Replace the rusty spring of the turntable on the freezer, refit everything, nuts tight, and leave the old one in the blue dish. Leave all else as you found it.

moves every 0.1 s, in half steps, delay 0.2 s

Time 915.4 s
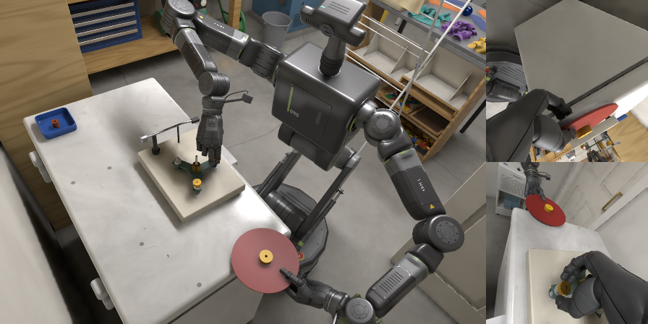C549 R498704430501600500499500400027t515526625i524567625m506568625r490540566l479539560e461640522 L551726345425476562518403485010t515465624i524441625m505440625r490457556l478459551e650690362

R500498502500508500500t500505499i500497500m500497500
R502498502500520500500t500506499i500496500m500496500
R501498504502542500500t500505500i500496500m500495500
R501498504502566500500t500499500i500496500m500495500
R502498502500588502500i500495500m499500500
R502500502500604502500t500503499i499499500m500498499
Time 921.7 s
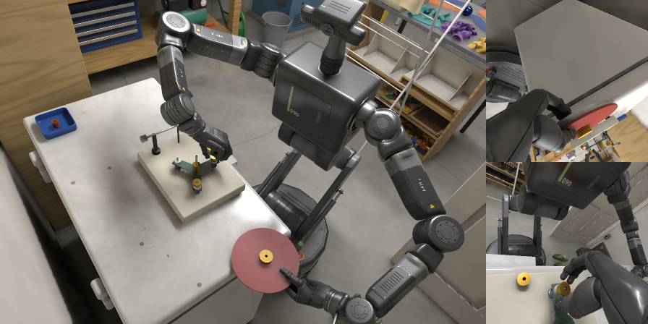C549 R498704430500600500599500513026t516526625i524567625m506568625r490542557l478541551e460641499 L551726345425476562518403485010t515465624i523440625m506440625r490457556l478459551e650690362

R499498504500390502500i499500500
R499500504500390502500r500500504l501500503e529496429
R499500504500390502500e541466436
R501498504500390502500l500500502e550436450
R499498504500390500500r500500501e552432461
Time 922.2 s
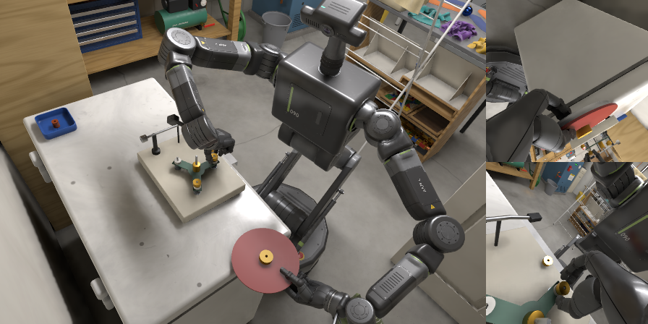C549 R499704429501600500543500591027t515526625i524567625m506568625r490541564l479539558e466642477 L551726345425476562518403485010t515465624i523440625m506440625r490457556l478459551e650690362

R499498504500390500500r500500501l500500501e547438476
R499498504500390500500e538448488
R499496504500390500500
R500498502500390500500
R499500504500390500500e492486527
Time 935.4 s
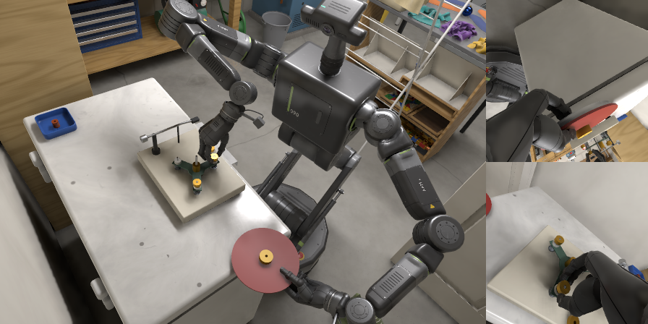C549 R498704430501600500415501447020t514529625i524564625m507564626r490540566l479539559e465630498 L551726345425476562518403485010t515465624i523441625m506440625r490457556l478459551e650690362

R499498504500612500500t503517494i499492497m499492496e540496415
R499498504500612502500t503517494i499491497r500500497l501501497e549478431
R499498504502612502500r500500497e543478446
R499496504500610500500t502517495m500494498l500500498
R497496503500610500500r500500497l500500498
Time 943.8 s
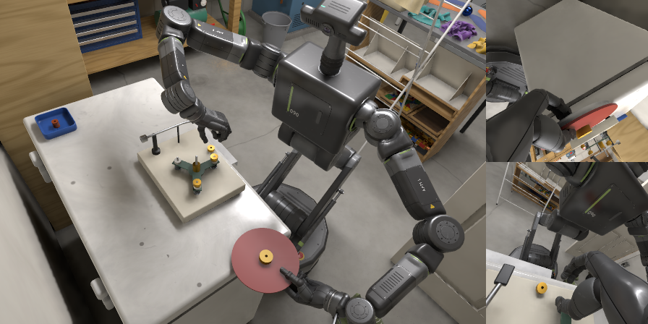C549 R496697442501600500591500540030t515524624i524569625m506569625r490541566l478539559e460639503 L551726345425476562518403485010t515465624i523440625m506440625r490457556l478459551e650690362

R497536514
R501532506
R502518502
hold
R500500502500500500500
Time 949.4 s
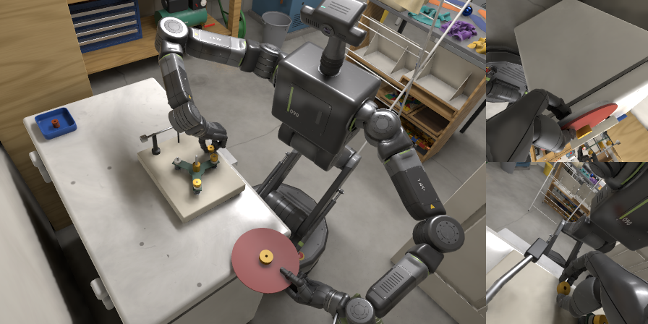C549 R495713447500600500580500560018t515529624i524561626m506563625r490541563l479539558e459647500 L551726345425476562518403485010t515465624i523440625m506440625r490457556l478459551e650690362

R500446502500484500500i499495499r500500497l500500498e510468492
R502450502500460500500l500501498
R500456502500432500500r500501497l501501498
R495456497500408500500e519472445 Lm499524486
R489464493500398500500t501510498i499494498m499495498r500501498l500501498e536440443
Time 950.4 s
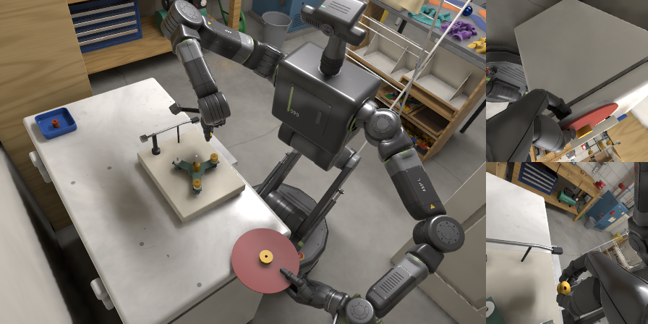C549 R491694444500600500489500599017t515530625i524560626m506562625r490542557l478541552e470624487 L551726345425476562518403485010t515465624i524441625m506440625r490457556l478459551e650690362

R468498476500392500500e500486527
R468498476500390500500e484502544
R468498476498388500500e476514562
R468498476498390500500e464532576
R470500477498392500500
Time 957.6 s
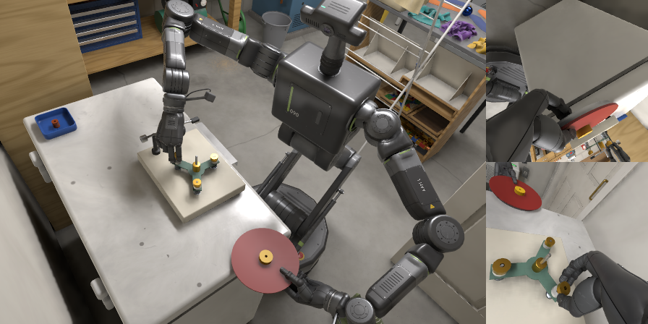C549 R470701426500600501495501400017t514530624i524560625m507563625r490543556l478542551e461645527 L551726346425476562518403485010t515465624i524441625m507440625r490457556l478459551e650690362

R501510504500508500500e500496498
R502502502500518500500e502486498
R501498504500542500500
R499498504500566500500
R499498504500584500500t503508498i498495499m499495498e492502463
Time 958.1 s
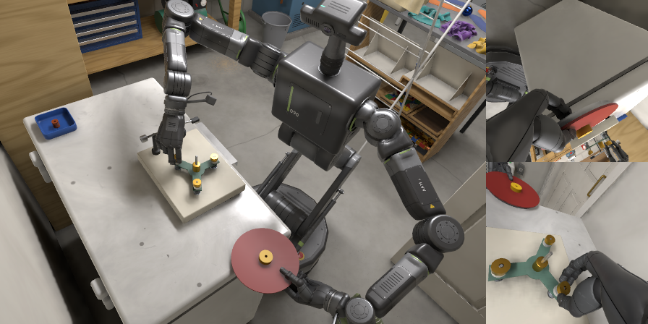C549 R470703426500600501489501401017t514530624i524560625m507563625r490543556l478542551e461644527 L551726345425476562518403485010t515465624i524441625m507440625r490457556l478459551e650690362

R500498502500594502500e489504440
R500498502500604500500t503509498m499494498
R502498502500608500500t502510498i499493498
R501496504500612500500t502512497m500494498
R501498504502610502500e520466388
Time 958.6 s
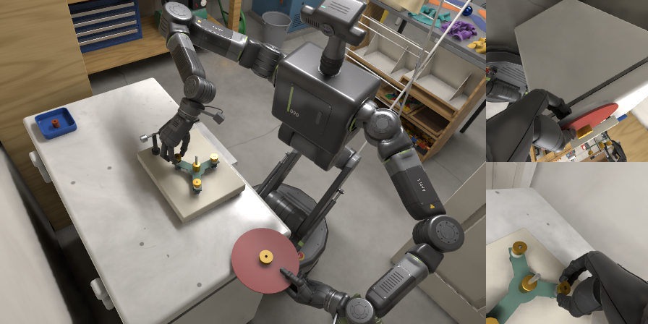C549 R470703426501600501419501442017t515530624i524561626m506563625r490543556l478542551e460640510 L551726346425476562518403485010t515465624i524441625m507440625r490457556l478459551e650690362

R501498504502610500500e527470391
R501498504502610500500i498493498e535466401
R501498504500610500500e538470412
R501496504500610502500e538476425
R501498504500610502500e533486436
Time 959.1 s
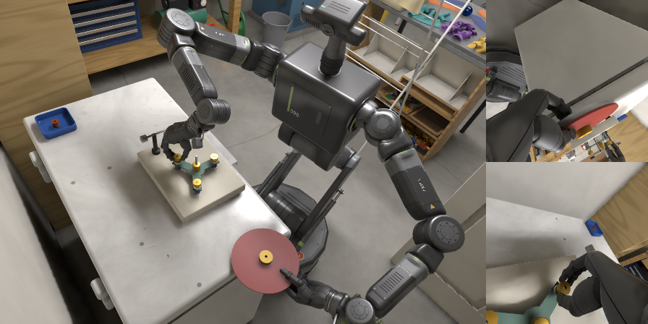C549 R470703426500600501407500536017t515530624i524561626m507563625r490543556l478542551e467632485 L551726345425476562518403485010t515465624i524441625m507440625r490457556l478459551e650690362

R502496502500610500500
R502496502500610500500e510516463
R502498502500608500500
R502496502500608500500
R501496504498608500500
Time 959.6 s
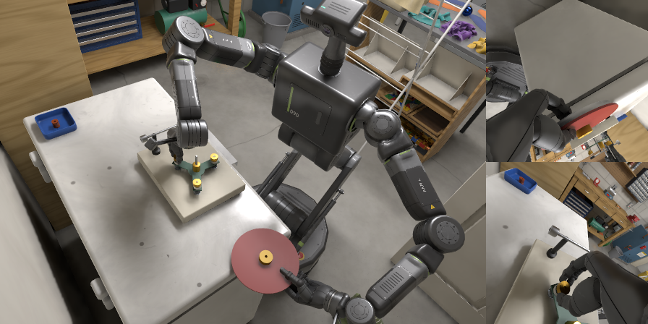C549 R470703426500600501469499595017t515530624i524561626m507563625r490543556l478542551e471632475 L551726345425476562518403485010t515465624i524441625m507440625r490457556l478459551e650690362

R501498504498610502500
R502496502500610502500
R502496502500610500500t500508498i499494498m500495498
R502496502498610500500t500509498
R499496504498610500500i499493498
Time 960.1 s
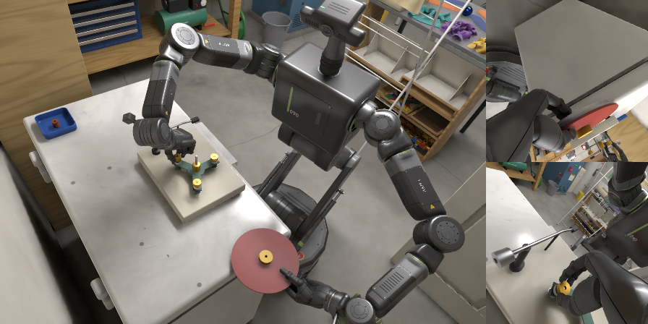C549 R470703426499600501562500579017t516530624i524561626m507563625r490543556l478542551e468638477 L551726345425476562518403485010t515465624i524441625m507440625r490457556l478459551e650690362

R499496504500610500500t501511497m499494498
R502496502500610500500t501512496m499494497e477508599
R502496502500610500500 Lt507454472m498525485
R500496502500610502500e490506605
R500496502500610502500t502512497e497506602
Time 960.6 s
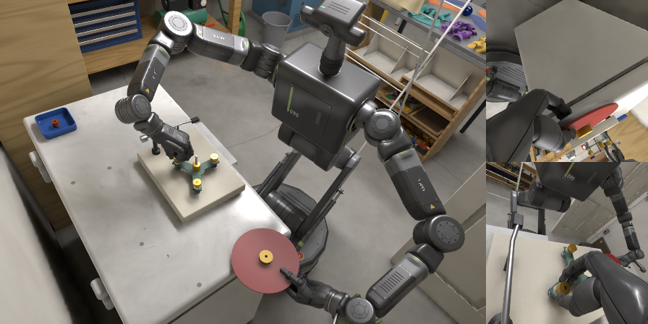C549 R470703426500600501598500482017t515530624i524560626m506562625r489543556l478542551e460639502 L551726345425476562518403485010t515465624i524441625m507440625r490457556l478459551e650690362

R500496502498606502500e504502591
R500496502498604500500
R502496502498576500500
R502496502498536500500
R500496502500510500500
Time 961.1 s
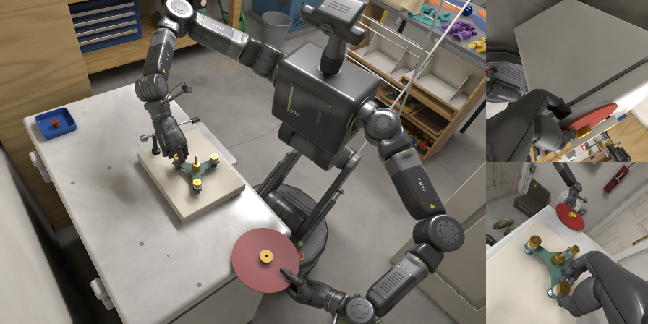C549 R470703426500600501544501410016t515530624i524561626m506563625r489543556l478542551e462637522 L551726346425476562518403485010t515465624i524441625m506440625r490457556l478459551e650690362

hold
hold
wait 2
Ri498493497m500494498
hold
hold
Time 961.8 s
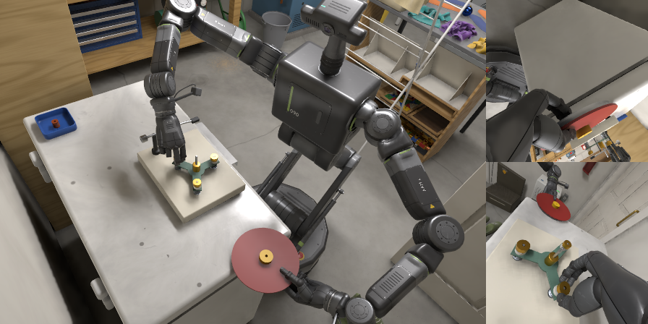C549 R470703426500600501536501407016t515530624i524561626m506562625r489543556l478542551e462636523 L551726345425476562518403485010t515465624i523441625m506440625r490457556l478459551e650690362

hold
hold
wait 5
R502496502498492500500t501508498i499495499m500496499
R502496502498482500500t500502500i500499500m500499500e491524496
R499496504500458500500t500499500i500501500m500501500
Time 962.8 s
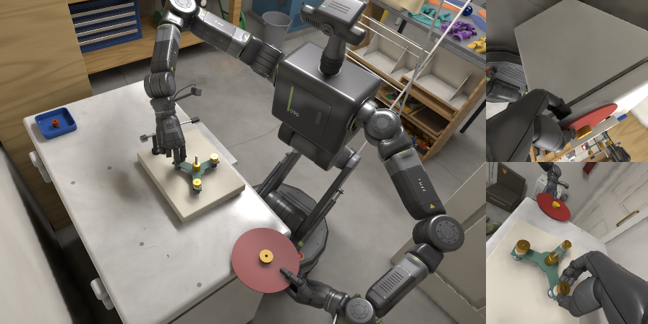C549 R470703426500600501536501407017t515530624i524561625m506562625r489543556l478542551e462636523 L551726345425476562518403485010t515465624i523441625m506440625r490457556l478459551e650690362

R499498504502434500500t500499500i500502500m500502500
R502498502500412500500t499498499i500501499m500502499
R502500502500398500500t500498500i500501500m500503500
R502500502500390500500t500497500i500502500
R502498502500388498500t500498500
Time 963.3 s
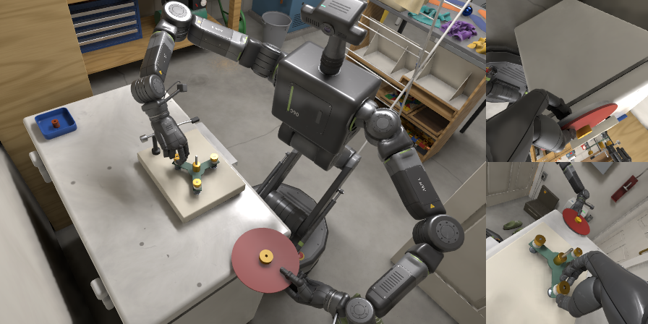C549 R470703426500600501573501431021t515528624i524564626m506564625r489543556l478542551e459643516 L551726346425476562518403485010t515465624i523441625m506440625r490457556l478459551e650690362

R502498502500390498500t500499500i500503500r500499502l500499501e511506396
R502498502500390500500r500500504l500498503
R501498504500390502500m500501500r500499503l501498506e524492411
R501498504500388500500t500501500r500499506l500499504
R499498504502388500500l500500502e533478429
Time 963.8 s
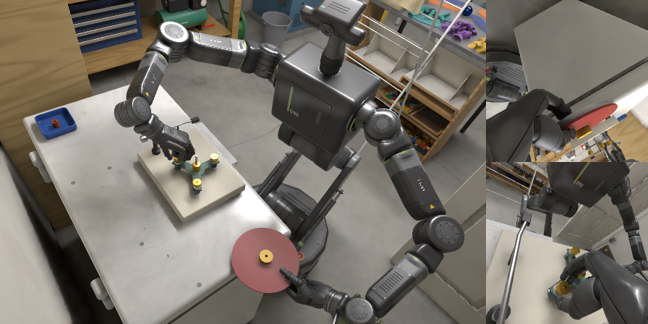C549 R470703426500600500597500523027t515525624i524567626m506567625r490542558l478541552e460646491 L551726345425476562518403485010t515465624i523441625m506440625r490457556l478459551e650690362

R499498504502388502500r500499505l500500502e534466440
R499496504500390502500e536450459
R501498504500390500500e531454472
R499500506500390500500l501500501
R499498504500388500500r500500501l501500501
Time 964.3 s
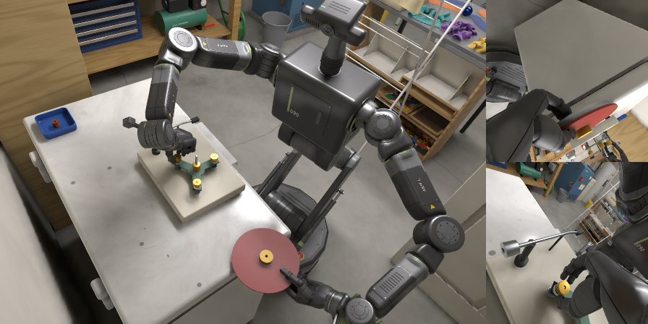C549 R470703426500600500534500594026t515526624i524568626m506568625r490540565l478540558e468639475 L551726345425476562518403485010t515465624i524441625m506440625r490457556l478459551e650690362

R499498504500390500500
R500496502500390500500
R501496504500390500500l500499501
R501498504498390500500
R499498504498390498500
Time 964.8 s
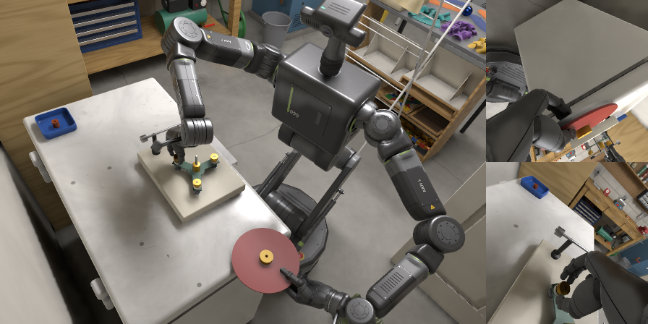C549 R470703426500600501440499580026t515526624i524568626m506568625r490540566l479540559e469633478 L551726345425476562518403485010t515465624i524441625m506440625r490457556l478459551e650690362

R500498502500390498500e478498579
R500498502500390500500
R502498502500390500500
R501498504498390500500e481528609
R499498504498392500500
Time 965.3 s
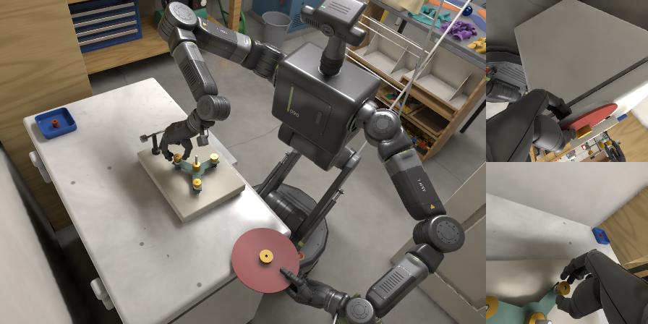C549 R470703426500600501400500493026t515526624i524568626m506568625r490540566l478539560e464632497 L551726345425476562518403485010t515465624i524441625m506440625r490457556l478459551e650690362

R499498504498396500500
R499498504498402498500
R497498503498408498500e501530558
R498498502498416498500
R498498502498426500500
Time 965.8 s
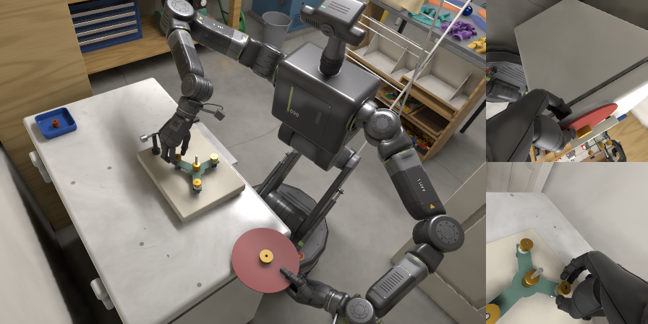C549 R470703426500600501448501415026t515526624i524568626m506568625r490540566l478539560e461641522 L551726346425476562518403485010t515465624i524441625m506440625r490457556l478459551e650690362

R498498502498450500500
hold
hold
R502498502500500500500
hold
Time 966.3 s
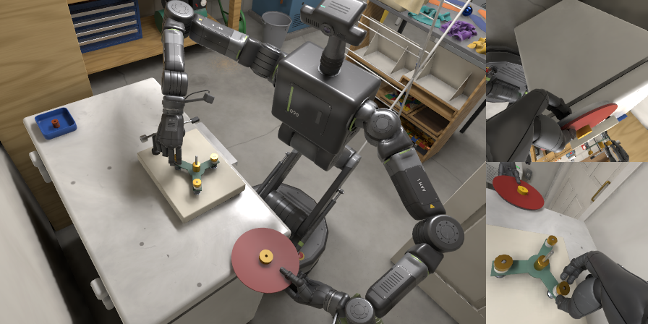C549 R470703426500600500498500400026t515526624i524568626m506568625r490540566l478539560e460646527 L551726345425476562518403485010t515465624i524441625m506440625r490457556l478459551e650690362

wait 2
R501498504500508500500t500503500i500494499m500497500
R501498504500520500500t500505500i500493499m500495500
R501498504502542500500m500495500
R502498502502564500500t500499500m500495500
R502498502500582502500t500502500i499499500m500499500e495492466
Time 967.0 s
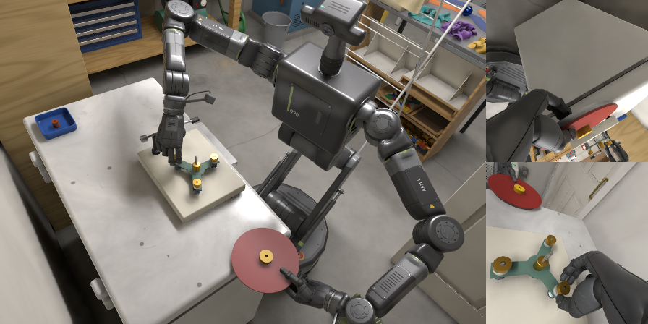C549 R470703426500600501488501401020t515529625i524563625m506564625r490540566l478539560e461644527 L551726346425476562518403485010t515465624i524441625m506440625r490457556l478459551e650690362

R500498502500594502500t501506498i499498499m500497498r500500499l501500499e489502448
R499500504500600500500t501511497i499496498m500495497r500500497l501500497
R500498502500606500500t501511497i499494498m500494497
R500496502500610502500m500495498r500500497l501501497e510462392
R500496502500612502500r500500497l501501497e521456388
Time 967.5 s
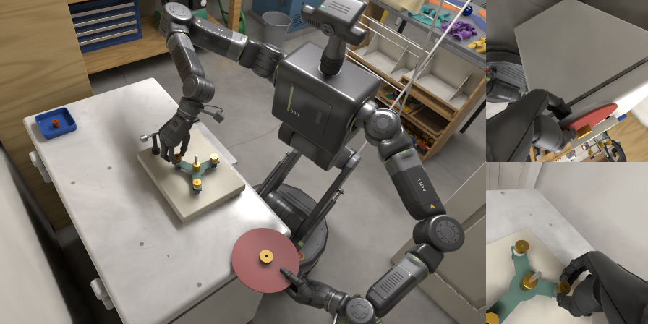C549 R470703426501600501428501431017t515530624i524562625m506563625r490540565l479539558e459643517 L551726345425476562518403485010t515465624i524441625m506440625r490457556l478459551e650690362

R499496504500610502500
R499496504502610500500r500500497l500500498e529478402
R499498504502610500500t501509498i499496499r500500497l500500498e537470410 Lt506454472
R501496504502612500500t501507498i499497499m500497499l500500498e541468421
R501496506500612502500t501508498i499496499m500496499r500501497l500501498e538476433
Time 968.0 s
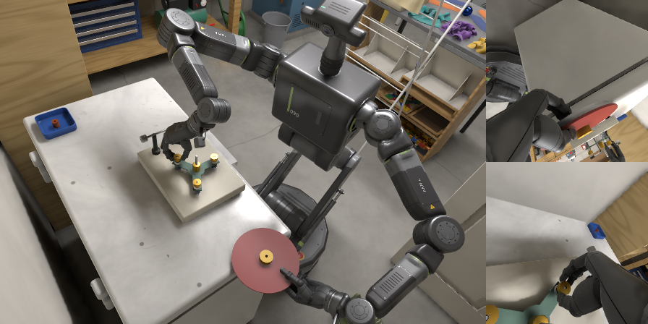C549 R470703426500600500402500522017t515531624i524562625m506563625r490540561l479540554e464635490 L551726345425476562518403485010t515465624i524441625m506440625r490457556l478459551e650690362

R501498504500610502500t501509498i499495499
R501496504500610502500t501510497m500495498e511516461
R501498504500610500500r500501499l500501499 Lm499525486
R501496504500610500500
R501496504500610500500r500501499e492520500
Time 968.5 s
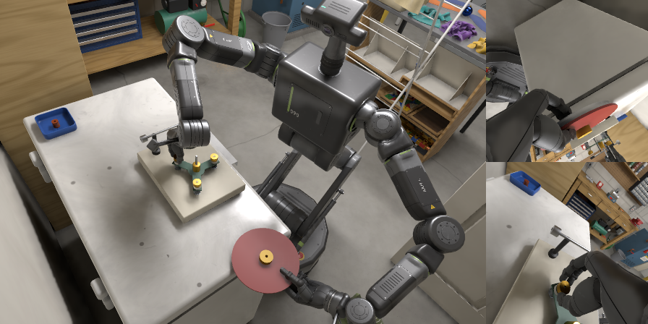C549 R470703426500600501466499594017t515531624i524562625m507563625r490541557l478541552e471632475 L551726345425476562518403485010t515465624i523441625m506440625r490457556l478459551e650690362

R501498504498610500500
R501496504498610500500t501509498m499496499r499501499
R501496504500610500500t501507498i499496498m499497499
R501496504500610500500r500501499
R502496502500610502500i499496499m500497499
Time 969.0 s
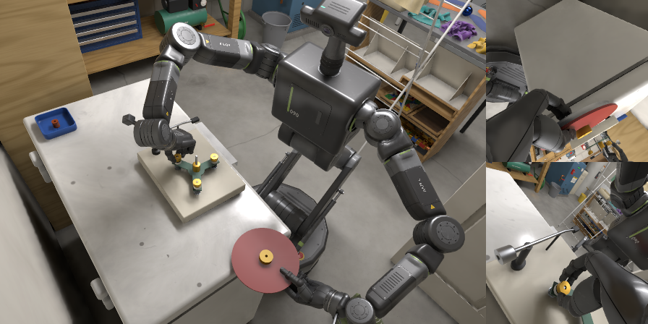C549 R470703426500600500560500580017t515531624i524562625m506563625r490542556l478542551e468637477 L551726345425476562518403485010t515465624i523441625m506440625r490457556l478459551e650690362

R502496502500610502500r500501500e474504586
R502496502498610500500e474512597
R502496502498610500500
R502496502500610500500e488512608
R502496502500610502500t501509498
